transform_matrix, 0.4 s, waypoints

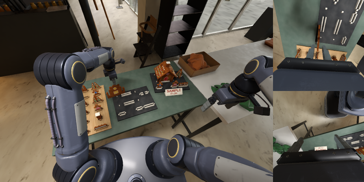R 215 -394 1119, 0 0 -100, 0 100 0, 110. L 546 94 989, 0 0 -100, -96 -28 0, 26. Base. Camera 45 -10 1537, 59 -7 -81, -12 -99 0
right matrix: -1.000 0.000 -0.002 0.215 0.000 1.000 0.001 -0.394 0.002 0.001 -1.000 1.119; gripper: 0.110
left matrix: 0.279 -0.960 0.001 0.546 -0.960 -0.279 0.001 0.094 -0.001 -0.001 -1.000 0.989; gripper: 0.026
base: 0.000 0.000 0.000

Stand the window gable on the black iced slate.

right matrix: -1.000 0.000 -0.002 0.215 0.000 1.000 0.002 -0.394 0.002 0.002 -1.000 1.119
left matrix: 0.285 -0.958 0.002 0.546 -0.958 -0.285 0.001 0.100 -0.001 -0.003 -1.000 0.946
